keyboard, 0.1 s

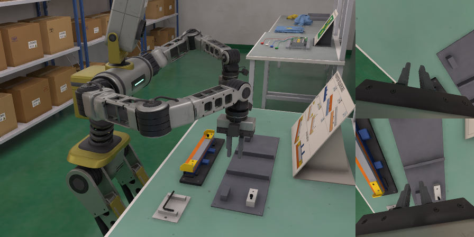R 172 547 1049, 0 100 0, 94 0 -33, 23. L 210 546 1486, 0 100 0, 37 0 -93, 23. Base. Camera 650, -1 38 93, 100 1 0

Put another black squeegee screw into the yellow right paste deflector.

R> d5 f1 s20
